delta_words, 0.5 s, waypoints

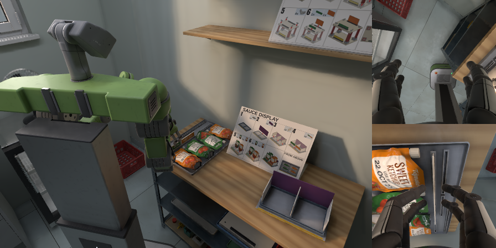R -118 847 1127, 15 98 16, -73 0 68, 30, tips 18 -23 147, 18 23 146, -18 23 146, -18 -24 147. L -382 746 1286, 0 100 0, 97 0 -22, 126, tips 18 74 147, 18 -74 147, -18 -74 147, -18 74 147. Base. Camera 931, -3 54 84, 100 5 0

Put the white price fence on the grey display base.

R down 33 away 1 tipaway 0 close 13t500508500i500494500m500494500r500510499 L right 0 B500500500
